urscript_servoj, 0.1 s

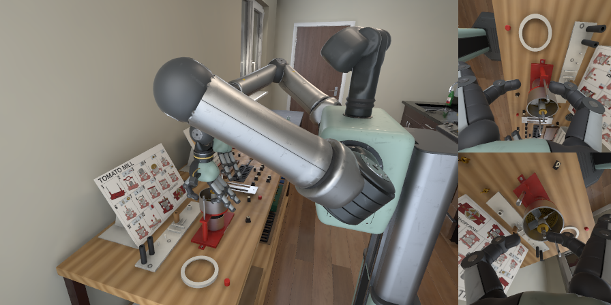R joints 127 33 -119 114 -65 23 19, 495 -141 244, 5 8 -100, -87 49 0, 39, tips 0 -31 129, 23 100 131, 0 26 131, -23 100 131. L joints 125 23 -112 116 -68 24 1, 455 76 240, 1 -1 -100, 100 0 1, 42, tips 0 31 129, 23 -101 131, 0 -29 131, -23 -101 130. Torso joints 810. Base. Camera 154 705 676, 31 -88 -36, -94 -33 1
servoj([2.2192, 0.5782, -2.0758, 1.9922, -1.1428, 0.4032, 0.3306]) # right
rq_move(175) # right
set_thumb([0.000, -0.031, 0.129]) # right
set_index([0.023, 0.100, 0.131]) # right
set_middle([0.000, 0.026, 0.131]) # right
set_ring([-0.023, 0.100, 0.131]) # right
servoj([2.1730, 0.3966, -1.9618, 2.0165, -1.1940, 0.4273, 0.0254]) # left
rq_move(169) # left
set_thumb([0.000, 0.031, 0.129]) # left
set_index([0.023, -0.101, 0.131]) # left
set_middle([0.000, -0.029, 0.131]) # left
set_ring([-0.023, -0.101, 0.130]) # left
set_torso([0.810])
set_base([0.000, 0.000, 0.0000])

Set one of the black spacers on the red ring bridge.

servoj([2.1742, 0.5073, -2.0484, 1.9117, -1.1164, 0.3995, 0.3434]) # right
rq_move(179) # right
set_thumb([0.000, -0.034, 0.133]) # right
set_index([0.023, 0.101, 0.130]) # right
set_middle([0.000, 0.021, 0.129]) # right
set_ring([-0.023, 0.101, 0.130]) # right
servoj([2.2104, 0.5285, -1.9788, 2.1107, -1.2276, 0.4278, -0.0245]) # left
rq_move(171) # left
set_thumb([0.000, 0.030, 0.129]) # left
set_index([0.023, -0.104, 0.128]) # left
set_middle([0.000, -0.029, 0.130]) # left
set_ring([-0.023, -0.102, 0.130]) # left
set_base([0.000, 0.000, 0.0003])
